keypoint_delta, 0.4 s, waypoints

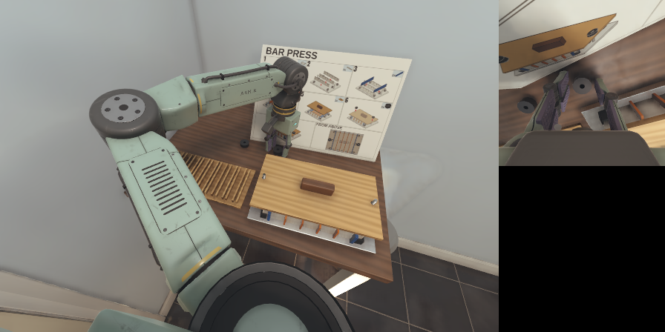R 95 481 487, 0 100 0, 76 0 -65, 45. Base. Head 14 50. Camera 1344, 0 76 65, 100 0 0

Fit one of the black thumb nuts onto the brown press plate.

R500500500519500484482500516 B500500500
